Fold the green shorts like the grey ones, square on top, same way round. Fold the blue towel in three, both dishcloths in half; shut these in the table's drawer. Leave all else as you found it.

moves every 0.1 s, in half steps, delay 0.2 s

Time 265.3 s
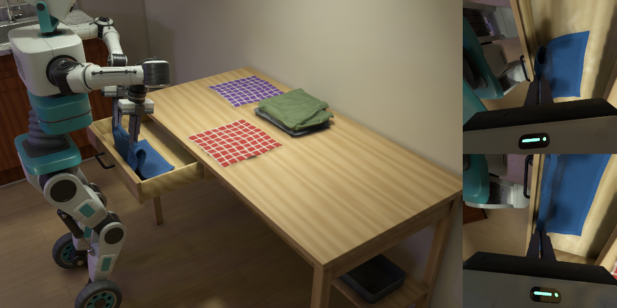C530 R396731656482597482581525552004e437637604 L374731692489595472582525552004e353652779

R499512508 L499510508499500504500
R503510510499500504500 L501510509499500504500
R503510510 L501510509
R505510508 L505510510499500502500
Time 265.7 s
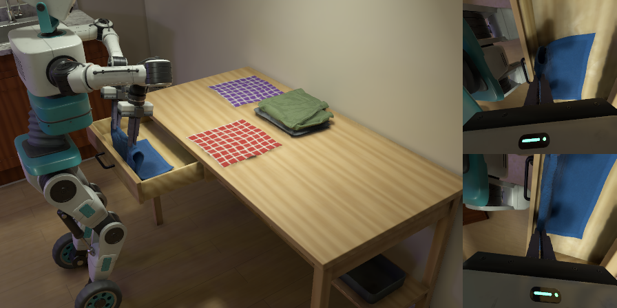C530 R395734657481596481581527552004e438638608 L372734693487595471581527552004e352654780

R507510509499500502500 L509510512499500502500
R509510510 L509510510499500504500
R507510509497500501500 L509512510
R507510509 L509512512
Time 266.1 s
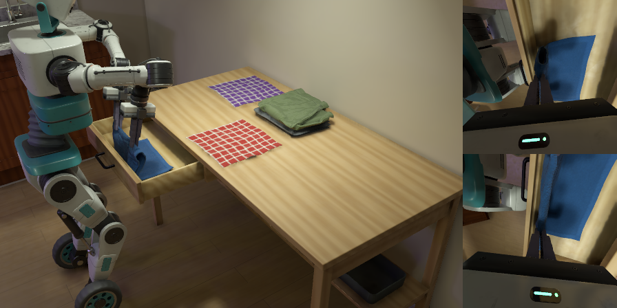C530 R396736660479596481581528552004e439640610 L373736695486595470581528552004e350655781

R509510510499500502500 L509512512
R515516512 L513516511
R519522513 L517520512501500503500
R521524514 L519522513
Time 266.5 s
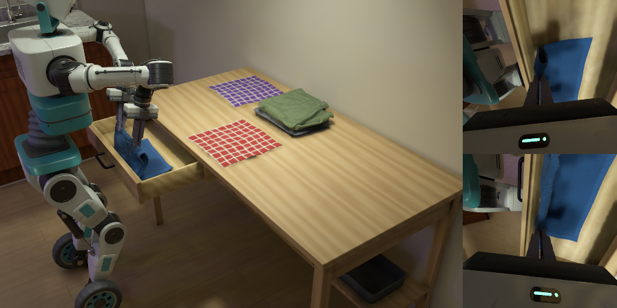C530 R398738662478596480580529552004e439641613 L376739698485594470581529552004e350657781

R521524514502502501500 L518524515502502501500
R519524513 L520524516504502501500
R519522513 L521524514
R521522514501500498500 L518524515504500501500
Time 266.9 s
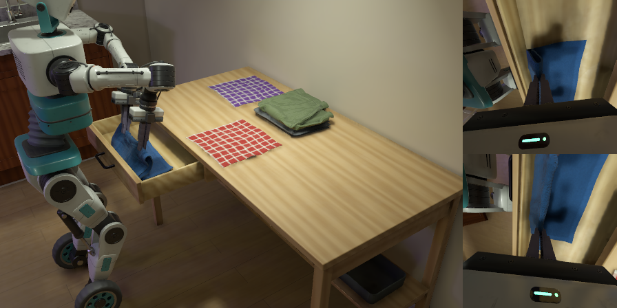C530 R403744665478596481581529551004e439644615 L380744701484595472581529552004e350659781

R520524516 L518524515
R521524514502500501500 L520522516502502501500
R521524514502500501500e501506509 L520522516502502501500
R519522513503500499500 L519522513504500499500
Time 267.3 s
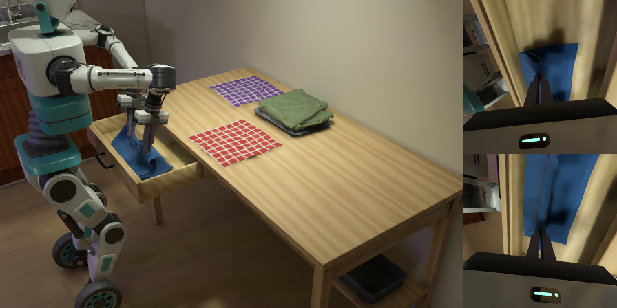C530 R407750669478596482581528552004e440648618 L385749704484595474581528552004e352662778

R519520511503500497500 L517522512505500498500
R520520509504500495500 L519520511506502496500
R517520511504500495500 L519520511506502496500
R519520511504500495500 L519520513505500498500
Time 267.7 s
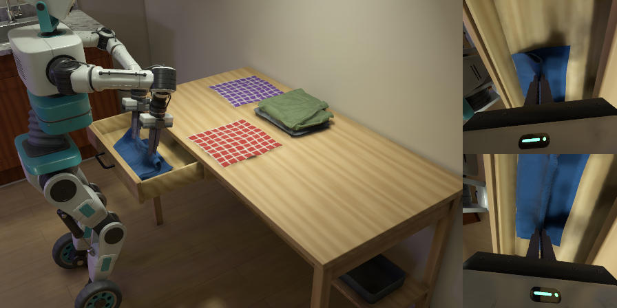C530 R411754671480597484581526552004e440649620 L388754707485596477581526552004e353663777

R519520511504502495500 L519520513505500498500
R519520511503502497500 L519520513506500496500
R517518511503500497500 L517520512506500496500
R516516510504500495500 L516516510504500495500
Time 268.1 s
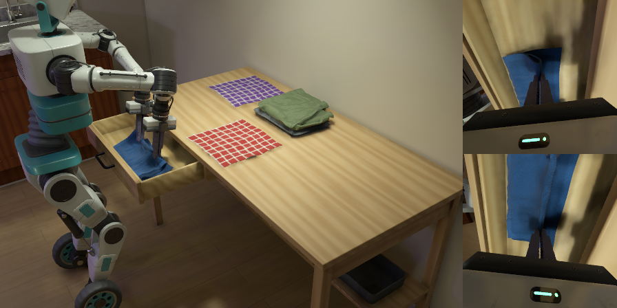C530 R415758674483598487582521553004e440651620 L392758710487597480582522553004e354665775

R512514507504500495500 L514514509503502497500
R512512507502500494500 L510512508505502498500
R512512507501500496500 L510512508505500498500
R512512507503500497500 L512514509506500496500
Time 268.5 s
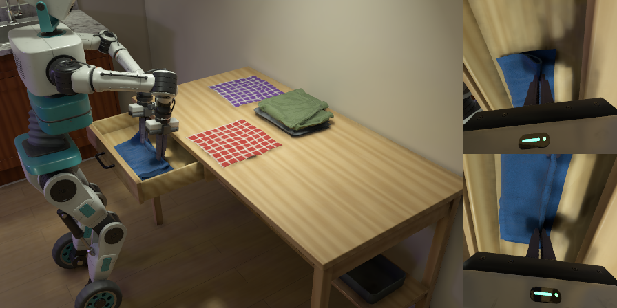C530 R418762676486598489583518553004e439653621 L395762712489598483583518553004e355666773

R512512509504500495500 L510514508
L505508504
R502502501 L503502503501500498500
hold
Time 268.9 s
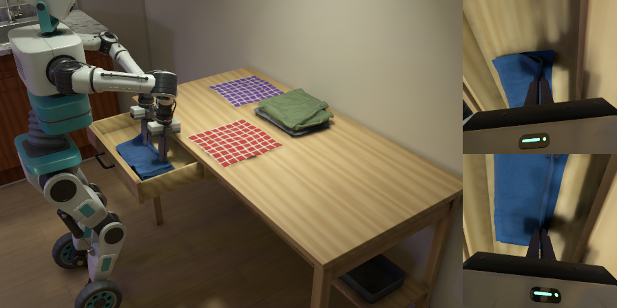C530 R421764677488599491583515553004e439655622 L398764713491599486583515553004e356667772

hold
R502504501501500498500 L501502503503500499500
R504506501501500496510 L501506503504500495510
R506504502502500494505 L504506501504500495505
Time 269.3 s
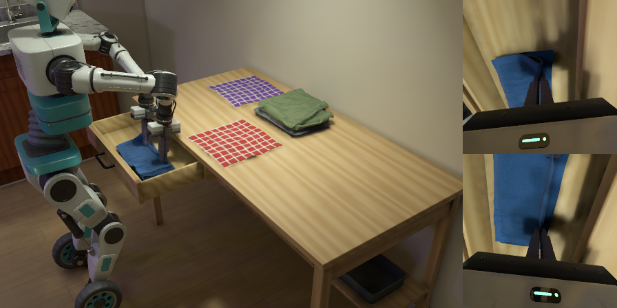C530 R421764677489599491583514553004e439655623 L398764713492599486583515553004e356667772

R508502503503500497514 L505502504503500497514
R509500505503500497500 L506500506
R507500505 L507500505
R505500504 L506500502
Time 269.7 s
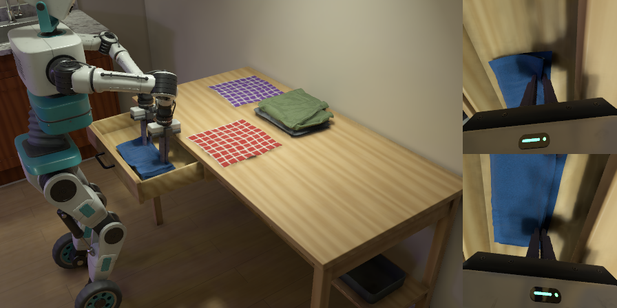C530 R422765678491599492584512554004e439655622 L399765714494599488584511554014e356667772

R505500504501500498500 L504500501501500498500
R505500504501500498500e501496504 L506498502
R507500505501500496500e501492503 L509498505501500496500
R509498505503500497500e501494504 L511498506503500497500
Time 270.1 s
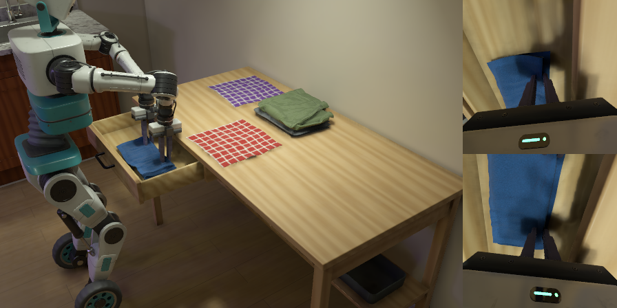C530 R423765679492599493584510554018e439655623 L400765715495599489584510554018e356667772

R510498508503500497500e501496498 L511498506503500497500
R511498506504500495500 L511498506502500494500
R511496506502500494500 L510496508502500494500
R507486505502500494500 L507486505504500495500
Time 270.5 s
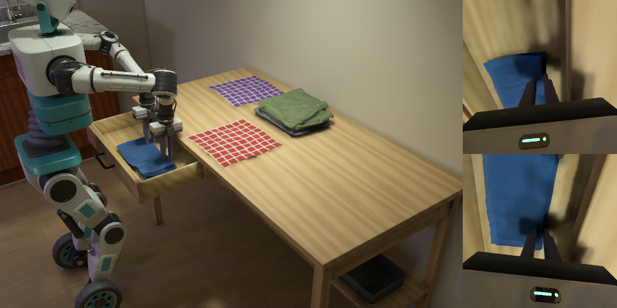C530 R425765680495600495584506554018e439654623 L402765716498600490584507554018e356666772

R503476503504500495500 L504476501504500495500
R502470501504500495500 L500470500504500495500
R502466501504500495500 L499466502504500495500e502470507
R497450501505500493500 L496450505505500493500
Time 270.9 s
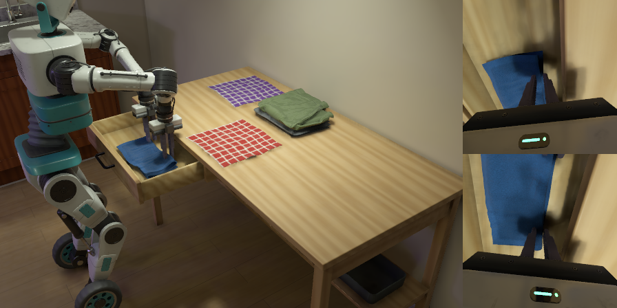C530 R426761681499600498584502554018e440652622 L403761717502600493584502554018e356664773

R492432504506500489500 L491434507506500489500
R489424502506500489500e497452484 L487424508506500489500
R490424503506500489500e496454482 L487424508505500491500
R490426503505500491500e495460479 L488424509505500491500
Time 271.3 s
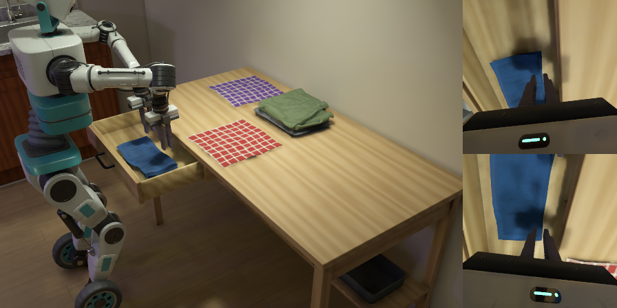C530 R425749681505600502584495554018e440646618 L402749718509600497584494554018e355655776

R491430501505500491500e494464483 L488430509507500492500
R494456500502500494500 L492456504504500495500
hold
hold
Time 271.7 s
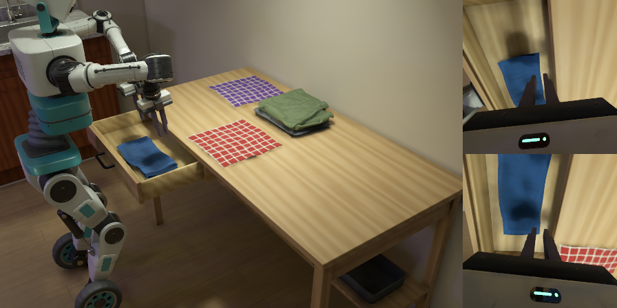C530 R423733682513599506583486553018e438635613 L399733719516599501583486554018e352644780

L500502500
R500500500
hold
R499500502
hold
L498500499
